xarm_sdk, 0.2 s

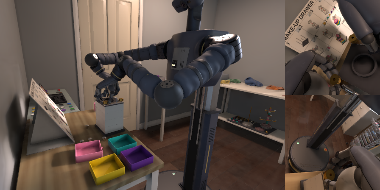R 428 -218 194, 0 0 -100, -90 43 0, 19, tips 15 30 124, 24 64 125, 6 63 125, -10 40 65, -21 39 59. L 492 -85 193, 0 0 -100, -90 43 0, 19, tips 15 -30 124, 23 -64 125, 6 -63 124, -10 -40 64, -21 -39 58. Base. Camera 649 680 437, -41 -87 -26, -91 42 3
right.set_servo_cartesian([428.5, -218.0, 194.4, -179.9, 0.0, -115.6])
right.set_gripper_position(171)
right.move_thumb(15.0, 29.5, 124.5)
right.move_index(23.7, 64.2, 125.1)
right.move_middle(6.3, 63.5, 125.1)
right.move_ring(-10.3, 40.3, 64.8)
right.move_little(-21.5, 39.3, 58.7)
left.set_servo_cartesian([491.7, -85.5, 193.5, -179.9, 0.0, -115.7])
left.set_gripper_position(166)
left.move_thumb(14.7, -29.8, 124.1)
left.move_index(23.5, -63.8, 125.1)
left.move_middle(6.4, -63.4, 124.5)
left.move_ring(-10.0, -40.1, 64.4)
left.move_little(-21.4, -39.5, 58.1)
base.move(0.0, 0.0, 0.0)

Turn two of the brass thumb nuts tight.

right.set_servo_cartesian([427.7, -218.3, 194.2, -179.9, 0.0, -142.6])
right.set_gripper_position(31)
right.move_thumb(15.7, 40.1, 121.5)
right.move_index(22.8, 61.0, 124.7)
right.move_middle(6.3, 59.0, 123.1)
right.move_ring(-9.8, 40.4, 62.0)
right.move_little(-21.2, 39.2, 56.7)
left.set_servo_cartesian([491.9, -85.5, 193.3, -180.3, 0.3, -142.7])
left.set_gripper_position(28)
left.move_thumb(16.3, -40.0, 120.8)
left.move_index(22.9, -59.4, 123.5)
left.move_middle(5.6, -59.8, 123.1)
left.move_ring(-10.0, -40.1, 61.4)
left.move_little(-20.4, -39.5, 56.2)
base.move(0.1, 0.0, 0.0)
